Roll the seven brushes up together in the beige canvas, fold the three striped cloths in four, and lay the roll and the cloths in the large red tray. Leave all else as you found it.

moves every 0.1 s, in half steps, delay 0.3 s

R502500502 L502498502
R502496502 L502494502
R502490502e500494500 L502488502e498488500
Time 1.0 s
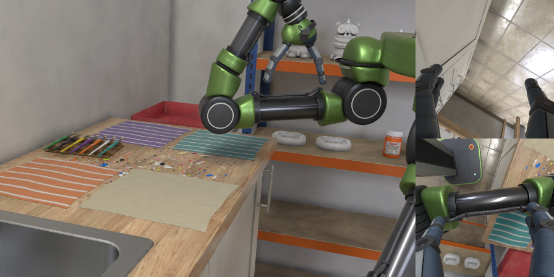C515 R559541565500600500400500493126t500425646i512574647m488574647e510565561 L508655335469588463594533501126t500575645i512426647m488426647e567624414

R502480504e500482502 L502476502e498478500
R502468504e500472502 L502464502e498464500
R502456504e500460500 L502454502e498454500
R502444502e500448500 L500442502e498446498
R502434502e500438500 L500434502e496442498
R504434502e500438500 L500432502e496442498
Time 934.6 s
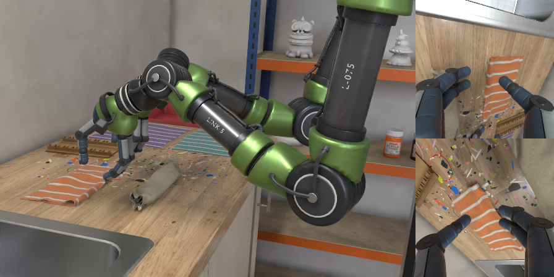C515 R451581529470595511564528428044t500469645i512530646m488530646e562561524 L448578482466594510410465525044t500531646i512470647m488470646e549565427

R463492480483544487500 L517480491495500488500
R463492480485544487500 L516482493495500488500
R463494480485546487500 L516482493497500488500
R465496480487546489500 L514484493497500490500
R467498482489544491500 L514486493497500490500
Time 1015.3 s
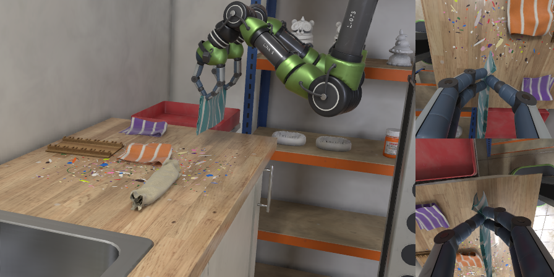C515 R517560643495600502595505470000t500491646i512505647m488505647e612547635 L502560594495600501405495530000t500510645i512495646m488497647e579546538

R443514518505500512500 L443514518505500512500
R443516518505500514500 L443516516505500514500
R443518518503500514500 L443518516505500514500
R445518518503500514500 L445518516505500514500
R449518515505500514500 L447518516505500514500
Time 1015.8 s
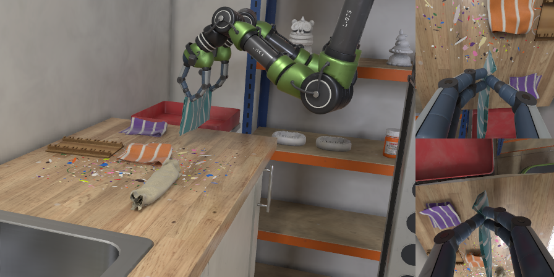C515 R505563646488599504595513471000t500491646i512505646m488505647e607546635 L490563598488599503405487530000t500510645i512495646m488497647e575545541

R453518515505500512500 L453520513505500512500
R457518513505500512500 L457518513503500512500
R463516513503500512500 L463516511503500512500
R469516510503500510500 L469514510503500510500
R474514508503500508500 L476514508503500508500
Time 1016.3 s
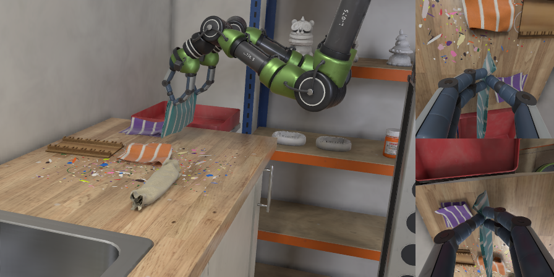C515 R493567650479598507593522471000t500491646i512505646m488505647e603545636 L478567602479598507407478529000t500510645i512495646m488497647e571545543

R480510507502500506500 L480512505502500506500
R486508505 L484508505
R490504503500500504500 L488506503502500504500
R494502500
hold
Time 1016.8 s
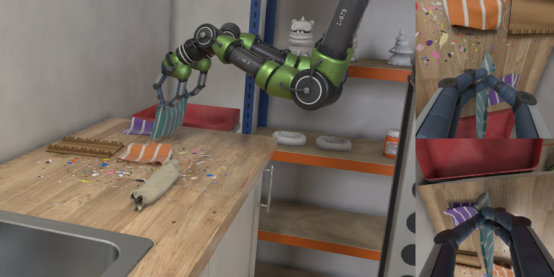C515 R486570652474596508592528472000t500491646i512505646m488505647e600545636 L471570604473596508408472529000t500510645i512496646m488497647e569544544

hold
R502498500
hold
hold
hold
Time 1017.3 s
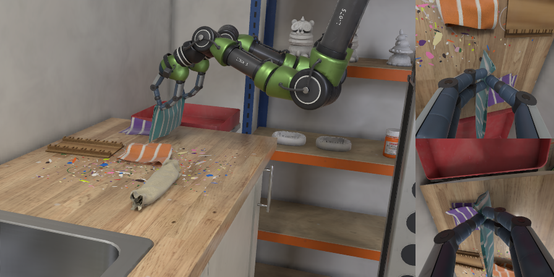C515 R484571653472596509591529472000t500491646i512505646m488505647e600545636 L469571604472596509409471529000t500510645i512496646m488497647e569544544

hold
hold
hold
R506502498500500502500 L506502498500500502500
R510508497502500504500 L510506497500500504500
R516514495502500506500 L516512495502500506500
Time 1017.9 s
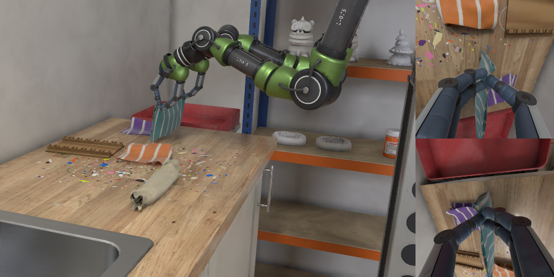C515 R484571653472596509591529472000t500491646i512505646m488505647e600545636 L469571604472596509409471529000t500510645i512496646m488497647e569544544

R520516493503500508500 L520516495503500508500
R526520492503500510500 L526520492503500510500
R527524490503500512500 L529524490503500512500
R533528490505500512500 L533528488503500512500
R537530487505500512500 L537530487505500512500
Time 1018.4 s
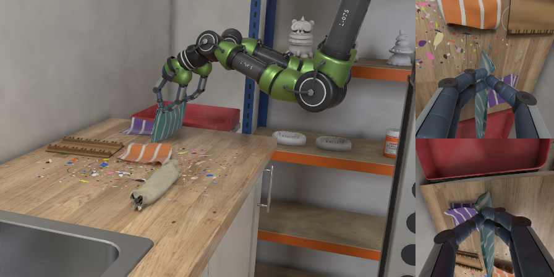C515 R486573652469595510590533472000t500491646i512505646m488505647e603545636 L471573604469594510410467528000t500510645i512496646m488497647e572545542

R541530487503500512500 L539530487505500512500
R543530487503500512500 L543530487505500512500
R543530487503500512500 L543530487503500512500
R543530487503500512500 L543530487503500510500
R543530485503500510500 L543530487503500510500
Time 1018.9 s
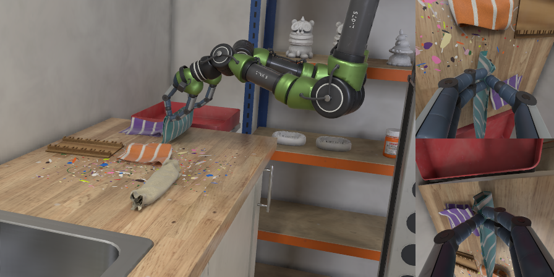C515 R493579650461591512587541473000t500491646i512505646m488505647e615547635 L478579602461591512413459527000t500510645i512496646m488497647e581547536

R543530485503500510500 L543530485503500510500
R543530485505500510500 L543530485503500510500
R543530487503500510500 L543530487503500508500
R543530487503500508500 L543530485503500508500
R543530487503500508500 L543528487503500508500
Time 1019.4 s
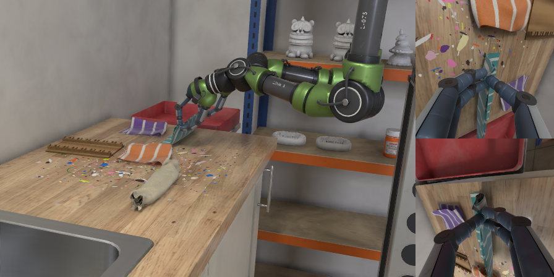C515 R502586647454588514584548474000t500491646i512505646m488505647e627547635 L487586599454588514416452526000t500510645i512496646m488497647e590547529

R541528487503500508500 L541526487503500508500
R539524487 L541526487503500508500
R537522487502500506500 L537522487502500506500
R533518488 L533520488502500506500
R529516490502500504500 L529516490
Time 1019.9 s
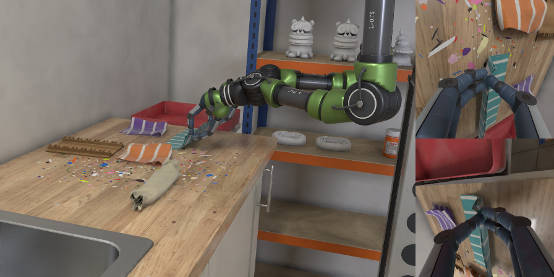C515 R509591645450585516581553475000t500491646i512505646m488505647e637546635 L494591597450585515419448526000t500510645i512496646m488497647e596547522

R526512492500500504500 L526514492
R520510495 L520510495500500502500
R514506495500500502500 L514506495500500502500
R510504497 L510504497
hold
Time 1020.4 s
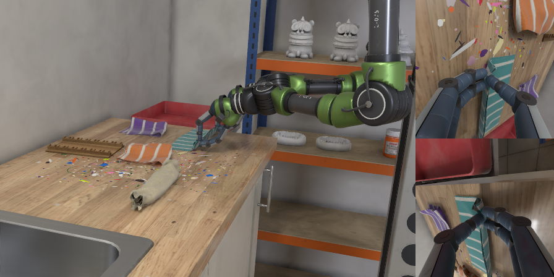C515 R516595643447583516579556475000t500491646i512505646m488505647e644545636 L501595594447583516421444525000t500510645i512496646m488497647e600546517

hold
hold
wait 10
R504498498500500498500t500501499i500501500m500499499 L504498498500500498500t500498499i500499500m500500499
R506498498500500496500t500489500i500514501m500513500 L506498498500500496500t500509500i500487501m500487500
R510498497498500494500t500478500i500524501m500519500 L510498497498500494500t500518500i500479501m500478500
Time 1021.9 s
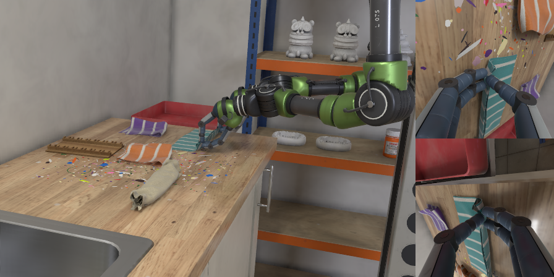C515 R517596643446583517579556475000t500491646i512505646m488505647e646544637 L502596594446583517421444525000t500510645i512496646m488497647e601546515

R512498495497500492500t500477500i500524500m500524500 L512498495497500492500t500519500i500479500m500477500
R516498495497500490500i500517500m500519500 L516498495497500490500i500485500m500483500
R522496493497500488500i500509499 L520496493497500488500
R526496492495500488500t500498500 L524496492495500486500i500496500
R531496490495500486500i500505500m500504500 L529494490495500486500
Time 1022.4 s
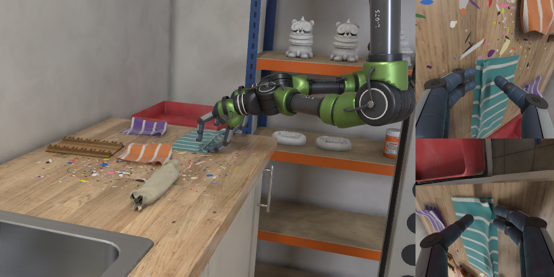C515 R518596642449584516581554475031t500473646i512523647m488520647e646544637 L503596594449584516420446525027t500524646i512479647m488480647e601545515

R531494490495500484500i500502500 L531492490495500484500
R525488490493506484500 L529488490495500484500
R516484493491512487500 L523482490495500484500
R504478494489518491500i500499500m500499500 L517474491497500486500
R497472492487524493500 L513466487497498488500
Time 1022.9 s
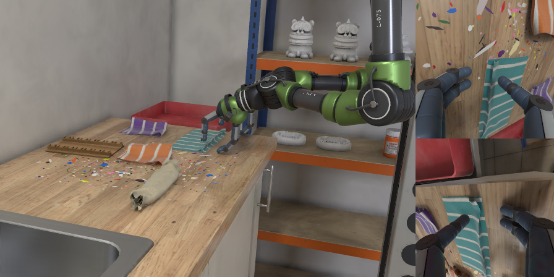C515 R523595641457589513585545473048t500467646i512533647m488532647e648544637 L508595592457589513415455526042t500530645i512471647m488471647e602545514

R491466491487528493500 L509456485497498488500
R489462487485530493500 L507448484497498488500
R487466485485534493500 L505442482497498488500
R485470483486536495500 L503440480497498488500
R483478483486538495500 L501440478497498488500
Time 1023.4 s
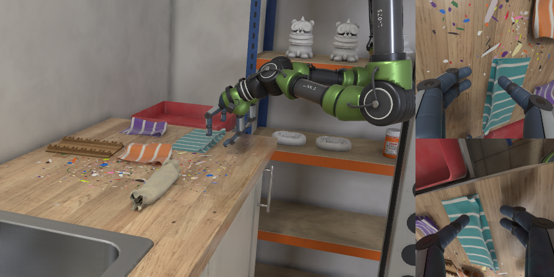C515 R525590639466593511583536457048t500467646i512532647m488532647e645545638 L512589589466594510410465527042t500530645i512471647m488471647e603545513

R479484481486540495500 L499442478497498490500
R475488480485542493500 L498444476497496490500
R470488478485544493500 L496444474497496490500
R468490478487546493500 L496444472497496490500
R466490478487546493500 L494444472497496492500
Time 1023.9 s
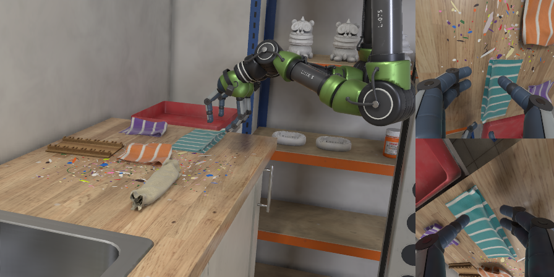C515 R521585636472595509569527433048t500467646i512532647m488532647e634547637 L512577585474596508407472526042t500530645i512471647m488471647e603545515

R464492478487546493500 L496444470497498492500
R464494478488544495500 L494446470497498490500
R464494478488544495500 L494446468497496490500
R466496478488544495500 L494446470497496490500
R469498480487544493500 L494448470497496492500
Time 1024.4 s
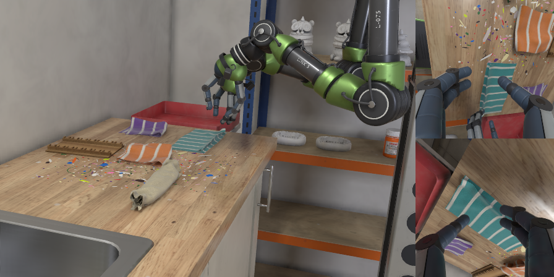C515 R514584631479598508545517412048t500467646i512532647m488532647e617547633 L511566579480598506405479524042t500530645i512471647m488471647e601546519

R471500482489542493500 L492450470498496494500
R473504484491540493500 L492452472498496496500
R475506486493538492500 L492454472498496496500
R479508487493536492500 L494458474500496496500
R479510487493534492500 L494460474500496496500
